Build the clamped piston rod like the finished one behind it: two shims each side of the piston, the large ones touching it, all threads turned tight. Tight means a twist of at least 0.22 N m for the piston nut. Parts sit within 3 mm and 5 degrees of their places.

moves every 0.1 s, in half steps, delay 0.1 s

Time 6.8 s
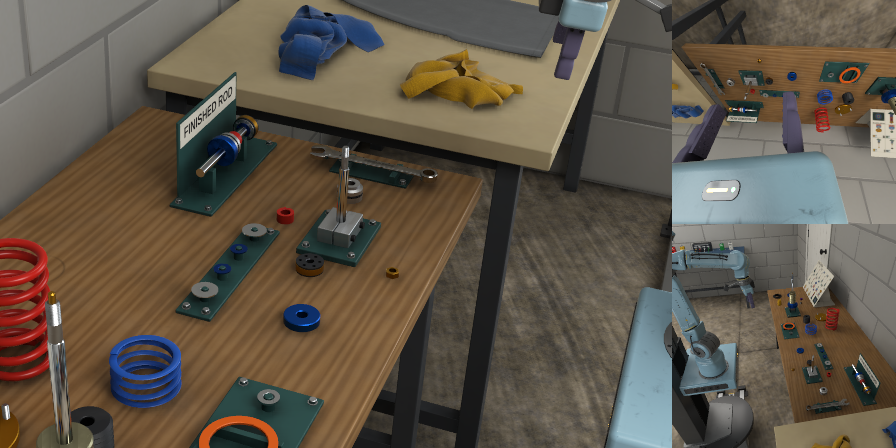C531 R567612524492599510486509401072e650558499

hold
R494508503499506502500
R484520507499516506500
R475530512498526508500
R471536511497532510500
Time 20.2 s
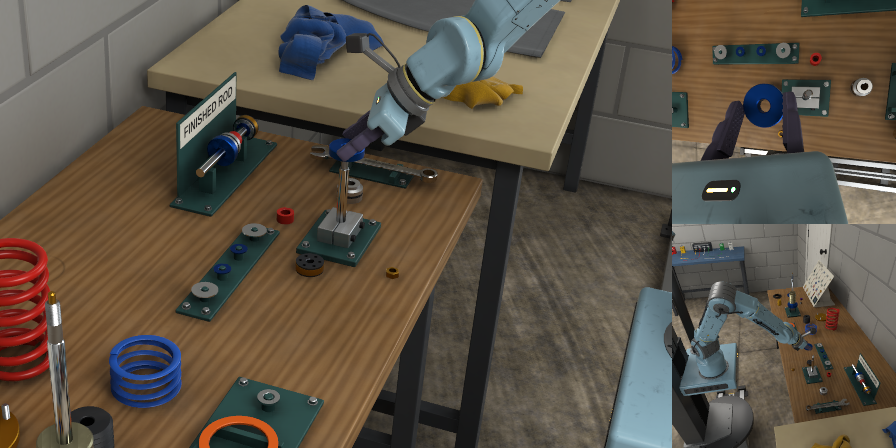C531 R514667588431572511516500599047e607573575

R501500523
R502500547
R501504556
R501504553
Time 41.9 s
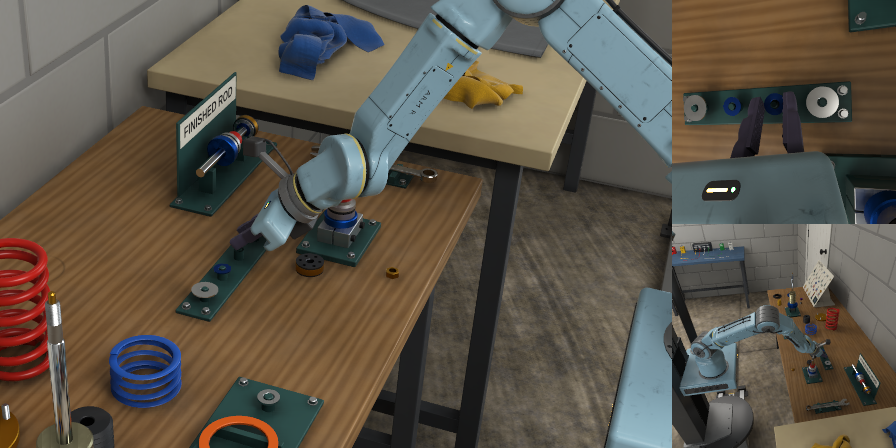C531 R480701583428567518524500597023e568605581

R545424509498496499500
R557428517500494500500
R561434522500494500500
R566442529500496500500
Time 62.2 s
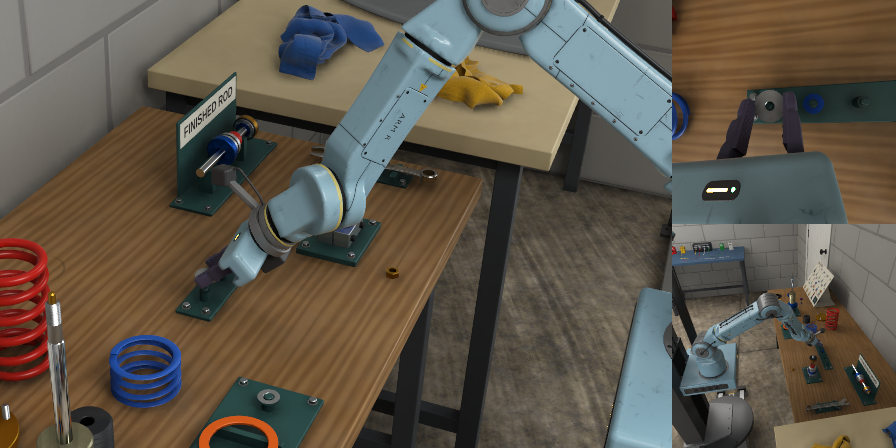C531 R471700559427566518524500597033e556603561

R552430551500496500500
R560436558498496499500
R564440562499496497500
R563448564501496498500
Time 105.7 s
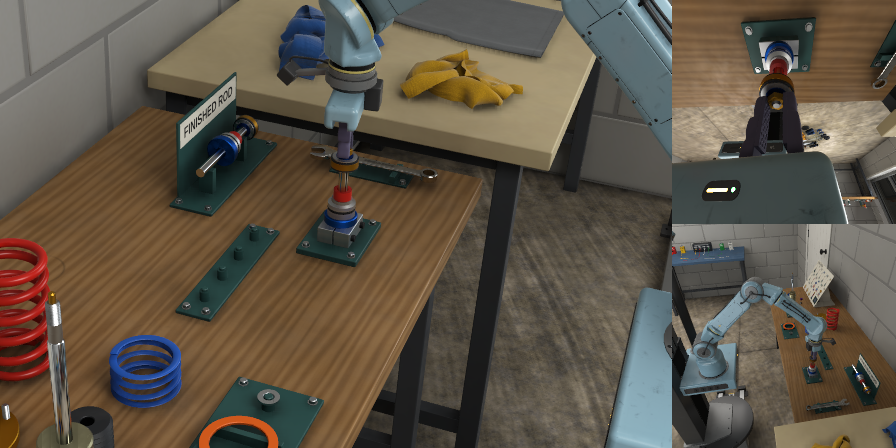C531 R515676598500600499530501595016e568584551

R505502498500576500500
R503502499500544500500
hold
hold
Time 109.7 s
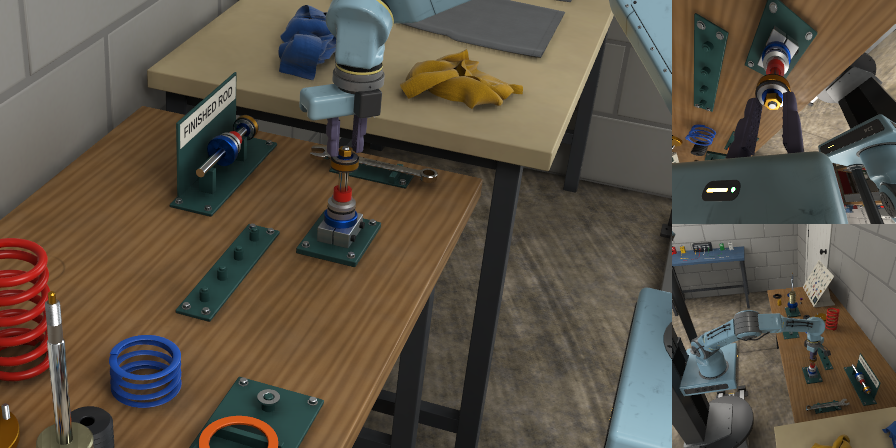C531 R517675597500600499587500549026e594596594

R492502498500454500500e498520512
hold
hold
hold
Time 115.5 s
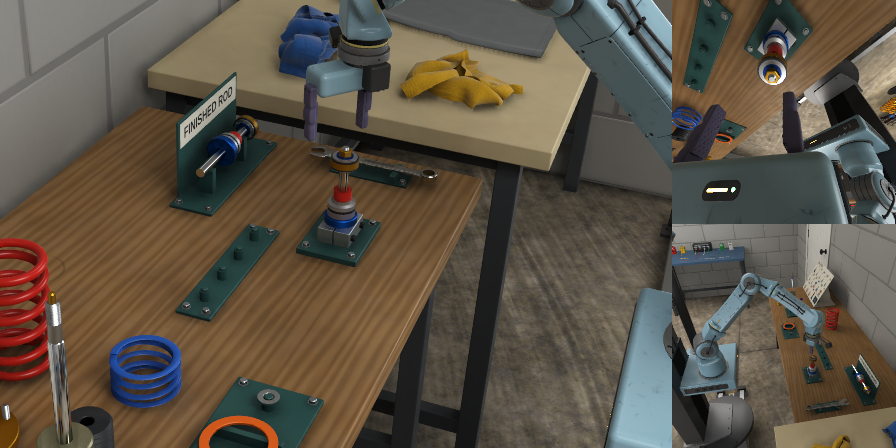C531 R519664596500600500584500554072e564583534

R535450478
R529464480
R518482487
hold
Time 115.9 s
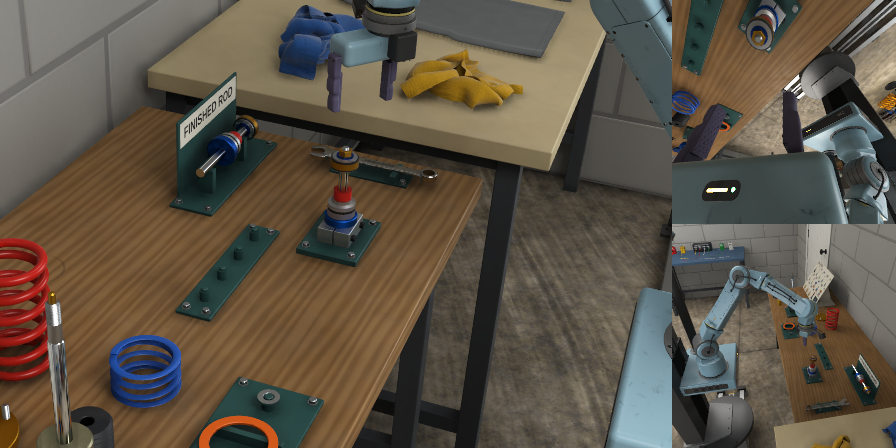C531 R527652591500600500584500554072e574574529

hold
hold
hold
hold
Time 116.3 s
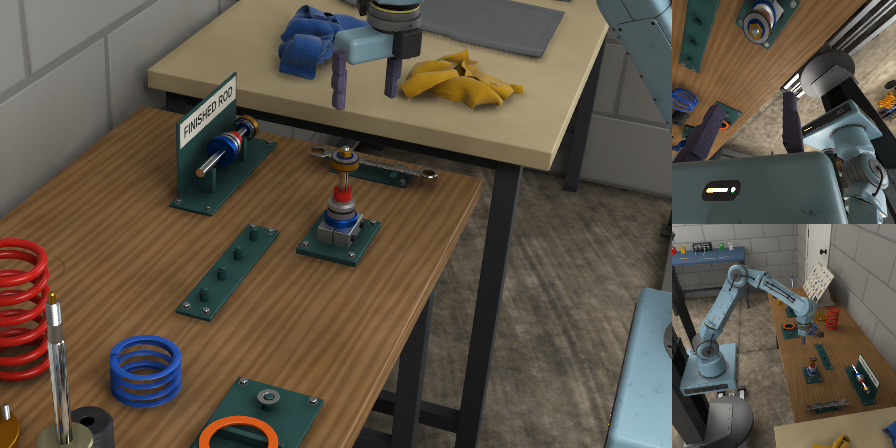C531 R527651590500600500584500554072e574574529

hold
hold
hold
hold
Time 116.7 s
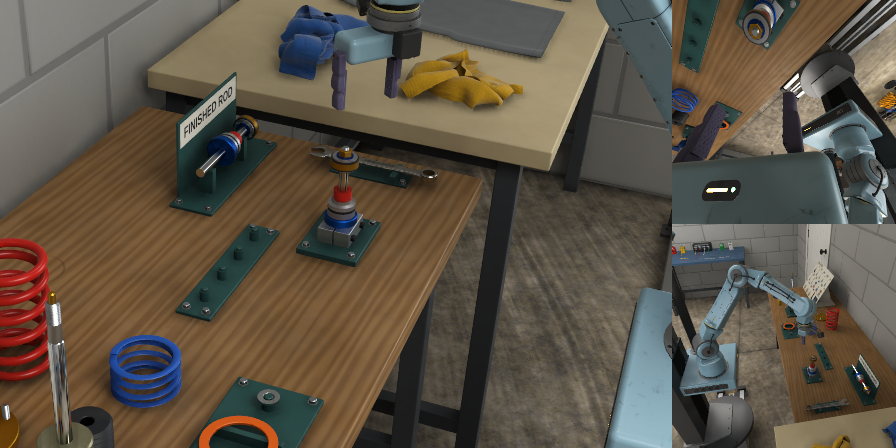C531 R527652590500600500584500554072e574574529

hold
hold
hold
hold
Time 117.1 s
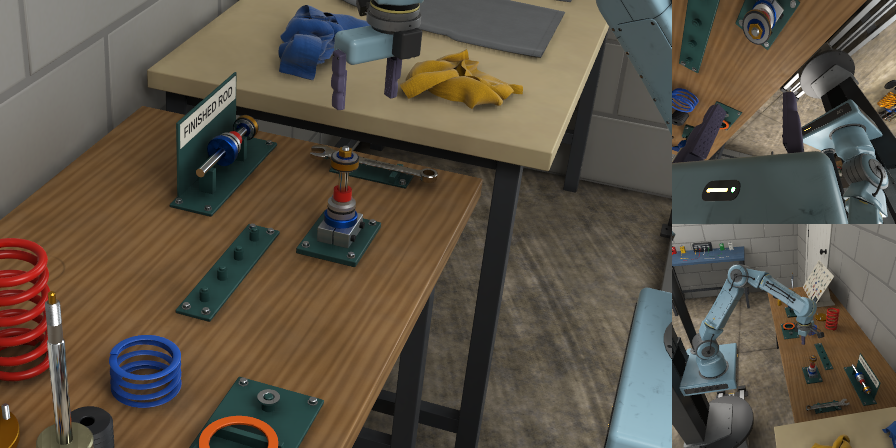C531 R527652590500600500584500554072e574574529

done
